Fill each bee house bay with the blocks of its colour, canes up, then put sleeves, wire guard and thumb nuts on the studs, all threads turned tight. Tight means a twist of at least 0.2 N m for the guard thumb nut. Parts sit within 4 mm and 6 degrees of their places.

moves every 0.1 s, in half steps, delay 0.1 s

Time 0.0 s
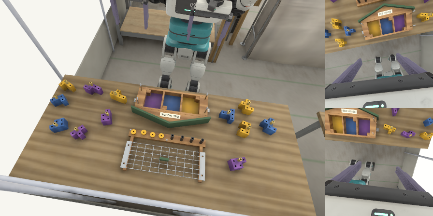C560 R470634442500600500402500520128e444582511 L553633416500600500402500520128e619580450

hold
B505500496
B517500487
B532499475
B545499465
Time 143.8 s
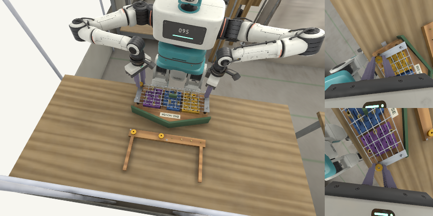C560 R479696401500600500417500444026e411636433 L571696387500600499436500423025e643607387

R500500500500616500500e502492502 L500500502500616500500
R500500500500616500500 L500500502500616500500
R500500500500616500500 L500500502500616500500e502510498
R500500500500618500500 L500500502500616498500
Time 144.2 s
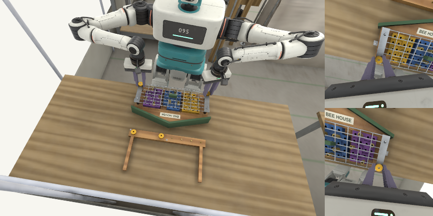C560 R479696401500600500404500527026e411635434 L571696387500600499400500499025e644610386

R500500500500618500500e500492500 L502500502500616498500e498506498
R500500500500616500500 L502500502500616500500
R500502502500616500500 L502500502500616498500
R500502502500616500500 L502500502500616498500
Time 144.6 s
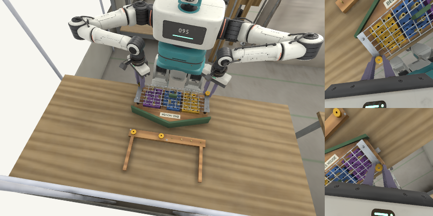C560 R479696401500600500450500586026e411634434 L571696387500600499427500568025e644612386

R500502502500616500500e500492500 L502500502500616498500e500506498
R500502502502616500500 L502500500500616498500
R500502502500616500500 L502500500500616498500
R500502502500616500500 L502500500500616500500e500506500
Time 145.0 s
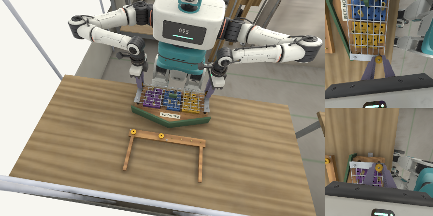C560 R479696401500600500534500594026e411633434 L571696388500600500505500600025e644614386

R500502502500616500500 L502500500500616500500
R500502502500618500500e502488500 L502500500500614500500
R500502502502618500500 L502500500500614500500
R500502502502616500500 L502500500498616500500e500504500
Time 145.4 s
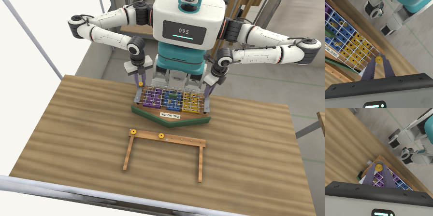C560 R479696400500600500597500524026e411631434 L571696388500600500585500552025e645617385

R500502502500616500500 L500500500498616500500
R500502502500616500500 L500500500500616500500
R500502502500616500500 L500500500500616500500
R500502502500616500500e500492500 L500500500500616500500e500502500
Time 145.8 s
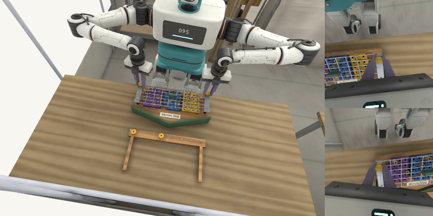C560 R479696400500600500581500441026e411631434 L571696388500600500595500469025e645619385

R502502502500616500510 L500500500500616500510
R502502502502616500509 L500502500500616500500
R502502502502608500500 L500502500500608500500
R500500500500568500500 L500500500500568500500
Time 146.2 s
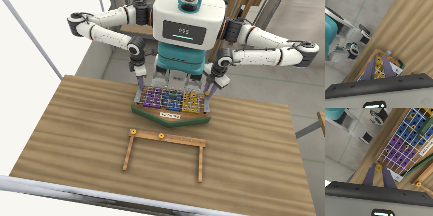C560 R479696401500600500507500400036e412630434 L571696388500600500538500407025e645620384

R500500498498524500500 Le498496500
L500500500
R500500500500500500500
L500502500500500500500
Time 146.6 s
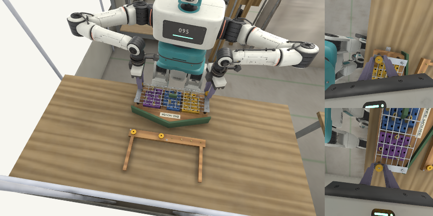C560 R479696401500600500487500401035e411629434 L571696388500600500519500402035e645620384

L500500500
hold
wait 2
R500500500500452500500 L500500500500452500500
R500500500500404500500e500500502 L500500500500404500500e500492502
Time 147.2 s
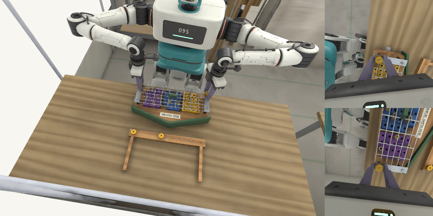C560 R479696401500600500491500400035e411629434 L571696388500600500523500403035e645620384

R500500500500386500500 L500500500500386500500
R500498500500384500500 L500500500500384500500
R500500500500382500500 L500500500500382500500e498490502
R500500500500382500500 L500500500500384500500
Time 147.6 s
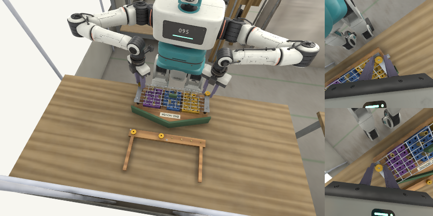C560 R479696401500600500569500428035e411630434 L571696388500600500588500453035e645619385

R500500500500384500500 L500500500500384500500
R500500500500384500500e500500502 L500500500500384500500e498490502
R500500500500384500500 L500500500500384500500
R500500500500384500500 L500500500500384500500
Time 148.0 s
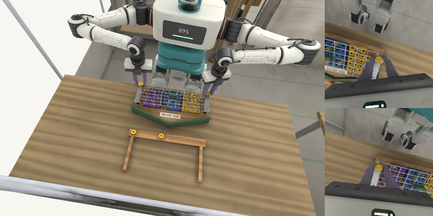C560 R479696401500600500600500507035e411631434 L571696387500600500593500538035e645617385

R500500500500384500500 L500500500500384500500e498490502
R500500500500384498500 L500500500500384500500
R500500500500384498500 L500500502500384500500
R500500500500384500500e500500500 L500500500500384500500e498488502
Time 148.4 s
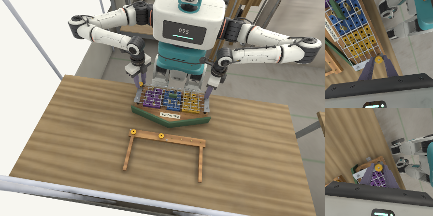C560 R479696401501600500559500581035e411633434 L571696388500600500531500595035e645615385

R500500500500384500500 L500500500500384500500
R500500500500384500500 L500500500502384500500
R500500500500384500500 L500500500502384500500e497490504
R500500500500382500500e500498500 L500500500500384500500
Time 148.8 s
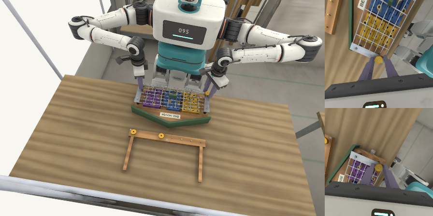C560 R479696401500600500465500594035e411634434 L571696388500600500438500578035e644612386

R500500502500382500500 L500500500500384500500
R500500500500384500500 L500500500500384500500e498490500
R500500500500384500500 L500500500500384500500
R500500498500384500500 L500500500500384500500e497484504
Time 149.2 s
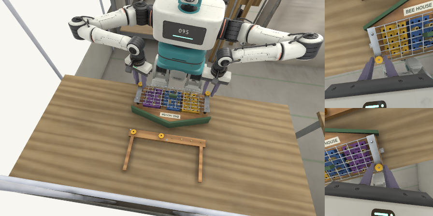C560 R479696401500600500406500533035e411634434 L571696388500600500400500503035e643610386

R500502500500384500500 L500500500500384500500
R500500500500384500465 L500498500500384500465
R500500500500384500500 L500500500500384502500e499488506
R500500500500392500500 L500500500500392502500
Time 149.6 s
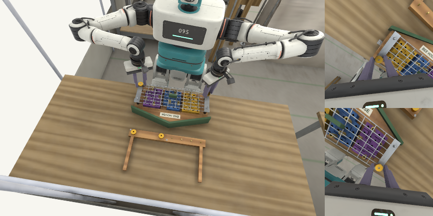C560 R479696401500600500409500459035e411635433 L571696388500600500426500433035e643608387

R500500500500432500500 L500500500500432500500
hold
R500500500500496500500
L500500500500500500500
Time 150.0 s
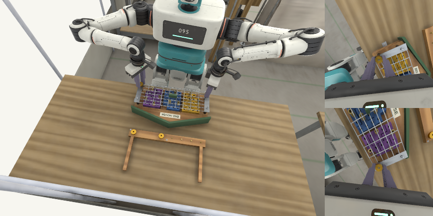C560 R479696401500600500433500426025e412636433 L571696388500600500459500409026e643607387

hold
hold
R500500500500548500500e497492504 L500500500500548500500e502500500
R500500500500598500500 L500500500500598500500
R500500500500616500500 L500502500500616500500
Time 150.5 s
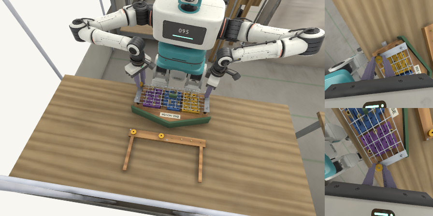C560 R479696401500600500417500444025e411635433 L571696388500600500438500422026e643607387

R500500500500616500500 L500502500500616500500
R500500500500616500500e500494502 L500502500500616500500e500506498
R500500500500616500500 L500502500500616500500
R500500500500616500500 L500502500500616500500
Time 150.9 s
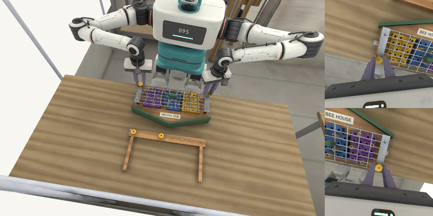C560 R479696401500600500404500527025e411635434 L571696387500600500400500497026e644610387

R500500500500616500500 L500502500500616500500
R500500500500616500500e500492500 L500502500498616500500e500506498
R500500500500616500500 L500502500498616500500
R500500502500616500500 L500502500500616500500
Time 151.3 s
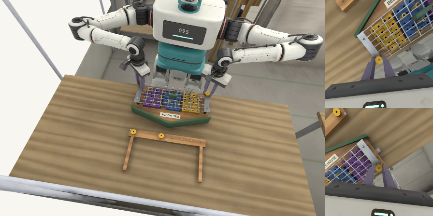C560 R479696401500600500449500586025e411634434 L571696387500600500426500567026e644612386

R500500502502616500500 L502502500500616498500
R500500502502618500500e500492498 L502502500498616500500e500506500
R500500502502618500500 L502502500498616500500
R500500502500616500500 L500502500500616500500
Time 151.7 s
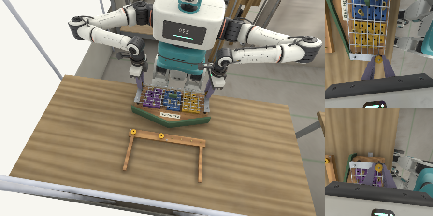C560 R479696401500600500544500590025e411633434 L571696388500600500514500599026e645614386

R500500502502616500500 L500502500500616498500e499508494
R500500502502616500500 L500502500498616500500
R500500502500616500500e500490502 L502502500498616500500
R500500502500616500500 L502502500500618500500
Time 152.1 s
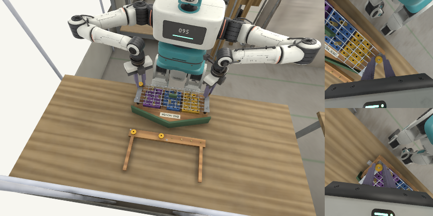C560 R479696400500600500594500535025e411632434 L571696388500600500579500562026e645616385

R500500502502616500500 L500502500500618500500e500502500
R500502502502616500500 L500502500500616500500
R500502502500618500500 L500502500500616500500
R500502502500616500500e500492502 L500502500500616500500
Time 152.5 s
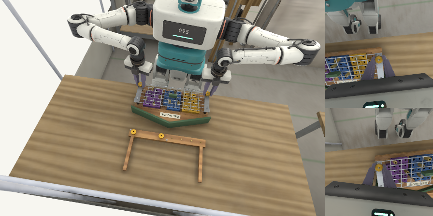C560 R479696401500600500587500451025e411631434 L571696388500600500598500479026e645617385

R500502502502616500510 L500502500500616500510
R502502502502616500500 L500502500500616500509e500506498
R502502502500608500500 L500502500498608500500
R500500500500568500500 L500502500498568500500
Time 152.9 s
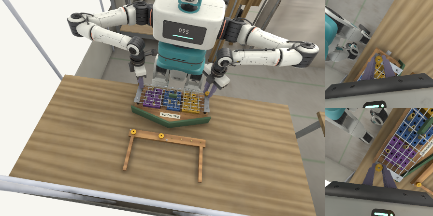C560 R479696401500600500508500400035e411630434 L571696388500600500538500408026e645620384

R498498498500526500500 L500502500500526500500
hold
R500500500 L500498500
hold
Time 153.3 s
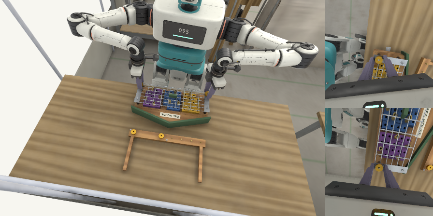C560 R479696401500600500487500401035e411629434 L571697388500600500518500402035e645620384

hold
hold
R500500500500450500500 L500500500500450500500e500492502
R500500500500402500500 L500500500500402500500
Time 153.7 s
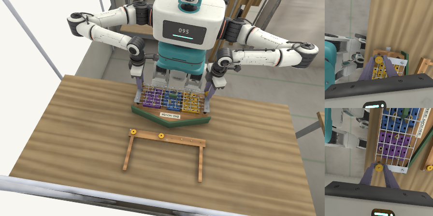C560 R479696401500600500492500400035e411629434 L571696388500600500523500403035e645620384

R500500500500386500500e500500500 L500500500500384500500
R500500500500384500500 L500500500500384500500
R502500500500384500500 L500500500500384500500e500488502
R500502500500384500500 L500500500500384500500
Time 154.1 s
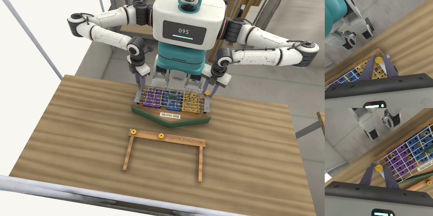C560 R479696401500600500570500428035e411630434 L571696388500600500589500453035e645619384

R500500500500384500500 L500500500500384500500
R500500500500384500500e500502502 L500500500500382500500e500494500
R500500500500384500500 L500500500500382500500
R500500500500384500500 L500500500500384500500e498490502
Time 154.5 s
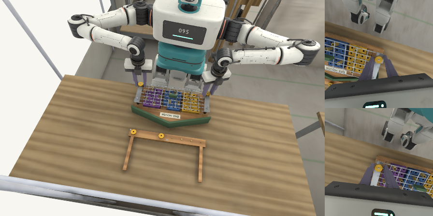C560 R479696401500600500598500518035e411631434 L571696388500600500587500548035e645617385

R500500500500382498500 L500502500500384500500
R500500500500382498500 L500500500500384500500e497486504
R500500500500384500500 L500500502500384500500
R500500500500384500500e500498500 L500500500500382500500
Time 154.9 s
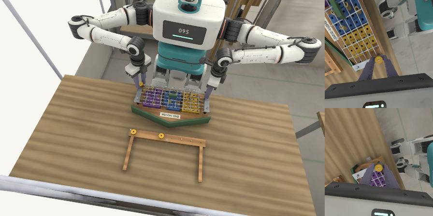C560 R479696401500600500549500587035e411633434 L571696388500600500519500598035e644614385

R500500500500384500500 L500500500500382500500e500490502
R500500500500384500500 L500500500500384500500
R500500500500384500500 L500500500500384500500
R500502500500384500500 L500502500500384500500e500490502
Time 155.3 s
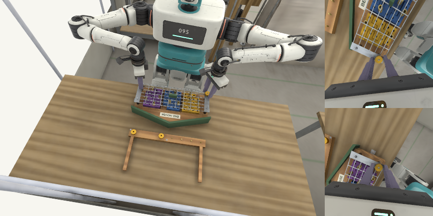C560 R479696401500600500475500597035e411633434 L571696388500600500446500584035e644613386

R500500500500384500500 L500500500500384500500
R500500500500384500500 L500498500500384500500e497486504
R500500500500384500500 L500500500500382502500
R500500500500384500500 L500500500500382502500
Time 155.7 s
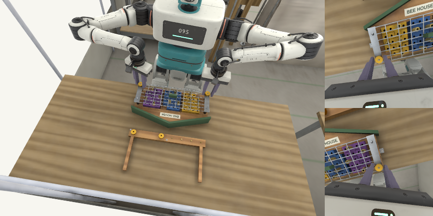C560 R479696401500600500406500533035e411635433 L571696388500600499400500501035e643610386

R500500500500384500500e500500500 L500500500502384500500e497486504
R500500500500384500465 L500500500502384500465
R500500500500384500500 L500500500500384500500
R500500500500392500500 L500500500500392500500e495488503
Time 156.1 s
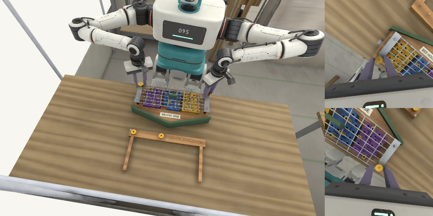C560 R479696401500600500414500449035e411636433 L571697388500600500435500424035e643608387

R500500500500432500500 L500500500500432500500
R500500500500476500500 L500500500500474500500
R502500500500496500500
hold
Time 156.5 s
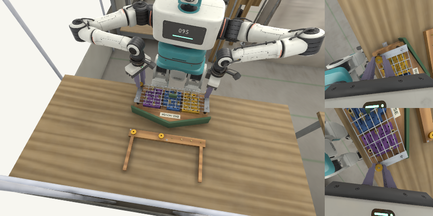C560 R479696401500600500433500425025e411636433 L571697387500600500462500408025e642607387

hold
hold
R500500500500548500500 L500500500500550500500
R500500500500596500500e500492502 L500500502500598500500e501508496
R500500500500616500500 L500500502500616500500
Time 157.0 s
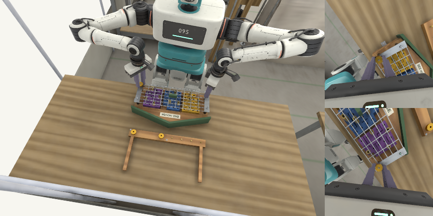C560 R479696401500600500412500453025e411636433 L571697387500600500432500427025e643608387

R500500500500616500500 L500500502500616500500
R500500500500616500500 L500500502500616500500e505514497
R500500500500616500500 L500498502500616500500
R500500500500618500500e500492500 L500498502500618500500e504508499
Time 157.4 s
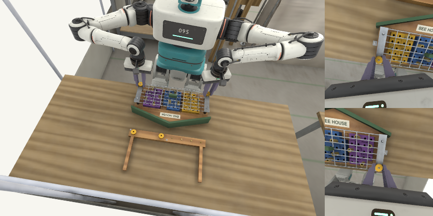C560 R479696401500600500404500527025e411635434 L571697387500600500400500494025e643610386

R500500500500618500500 L500498502500618500500
R500500500500616500500 L502498502500616500500e504506501
R500500500500616500500 L502498502500616500500
R500500502500616500500 L502498502500618500500
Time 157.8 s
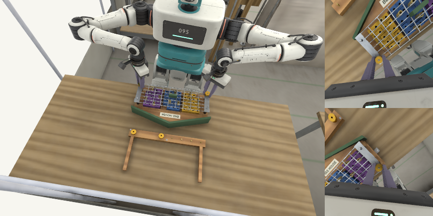C560 R479696401500600500469500595025e411634434 L571697387500600500440500580025e644613386

R500500502500616500500e500492502 L502498502500618500500e502510498
R500500502500616500500 L502498500500616500500
R500500502502616500500 L502498500500616500500e502504500
R500500502502616500500 L502498500500616500500
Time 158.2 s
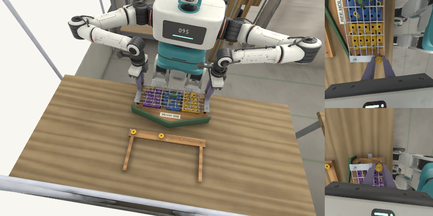C560 R479696400500600500543500590025e411633434 L571697388500600500513500599025e644615385

R500500502500616500500 L502498500498616500500
R500500502500616500500e500494502 L502498500498616500500
R500500502502618500500 L502496500498618500500e500506500
R500500502502618500500 L502496500500618500500
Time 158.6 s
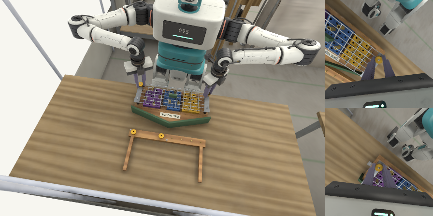C560 R479696400500600500597500525025e411632434 L571697388500600500584500554025e645617385

R500500502500616500500 L500496500500618500500e500504500
R500500502500616500500e502494500 L500496500498618500500
R500500502500616500500 L500498500498618500500
R502500502500616500500 L500498500500618500500
